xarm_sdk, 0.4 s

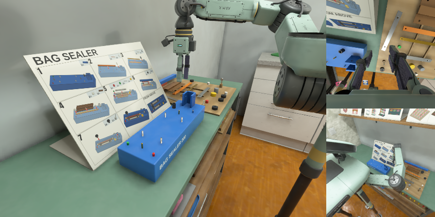R 600 -154 140, 0 1 -100, 15 -99 -1, 43. Base. Camera 323 460 323, 46 -77 -45, -86 -51 0
arm.set_servo_cartesian([599.7, -153.8, 139.8, -179.5, 0.1, 8.9])
arm.set_gripper_position(305)
base.move(0.0, 0.0, 0.0)

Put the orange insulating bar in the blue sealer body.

arm.set_servo_cartesian([626.2, -257.3, 127.4, -180.1, -0.1, -27.7])
arm.set_gripper_position(200)
base.move(0.0, -0.1, 0.0)
